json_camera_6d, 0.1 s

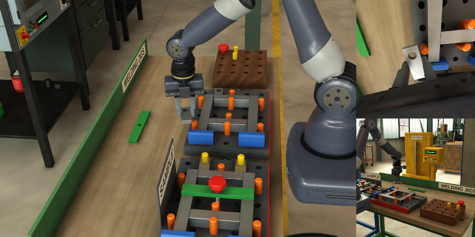R 24 -17 1365, 6 84 54, 100 -7 -1, 29. Base. Camera 842, -6 -84 -54
{"arm": {"position": [0.024, -0.017, 1.365], "rotation": [-0.033, -0.540, 0.841, 0.997, -0.072, -0.007], "gripper": 0.029}, "base": [0.000, 0.000, 0.000]}

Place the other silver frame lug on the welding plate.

{"arm": {"position": [0.062, -0.040, 1.395], "rotation": [0.001, -0.542, 0.840, 0.998, -0.054, -0.036], "gripper": 0.019}, "base": [0.000, 0.000, 0.000]}
